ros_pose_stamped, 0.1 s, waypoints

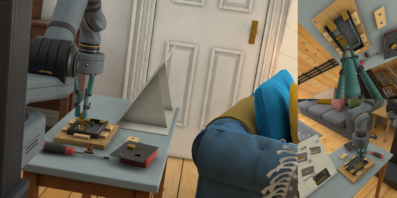R 593 -68 82, -1 1 -100, 21 -98 -1, 15. Camera -883 -416 529, 97 9 -24, 13 -98 12
pose: {position: {x: 0.5927, y: -0.0679, z: 0.0824}, orientation: {x: -0.994, y: -0.108, z: 0.003, w: 0.005}}
gripper: {position: 0.0154}

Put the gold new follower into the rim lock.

pose: {position: {x: 0.5946, y: -0.0954, z: 0.0788}, orientation: {x: -0.990, y: -0.144, z: 0.004, w: 0.000}}
gripper: {position: 0.0004}
